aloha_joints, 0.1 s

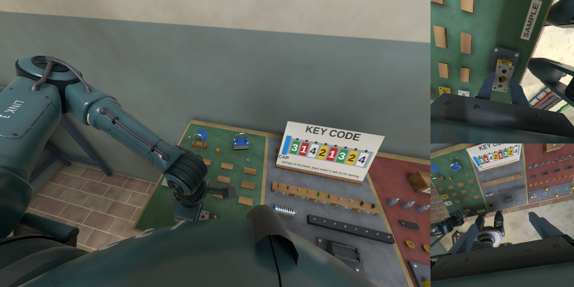R joints 161 46 -121 97 -42 109 -133, 336 -245 1371, 0 0 -100, 0 -100 0, 110. L joints 89 34 -119 136 68 -71 16, 259 112 926, 0 0 -100, -100 0 0, 33. Torso joints 479. Base. Head 14 48. Camera 106 19 1405, 65 16 -74, 24 -97 0
[1.555, 0.588, -2.071, 2.367, 1.178, -1.235, 0.278, 0.30, 2.807, 0.796, -2.107, 1.697, -0.726, 1.902, -2.328, 1.00, 0.479, 0.000, 0.000, 0.000, 0.246, 0.837]

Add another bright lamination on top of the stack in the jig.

[1.540, 0.585, -2.083, 2.353, 1.159, -1.226, 0.267, 0.00, 2.807, 0.796, -2.107, 1.697, -0.726, 1.902, -2.328, 1.00, 0.479, 0.000, 0.000, 0.000, 0.245, 0.836]
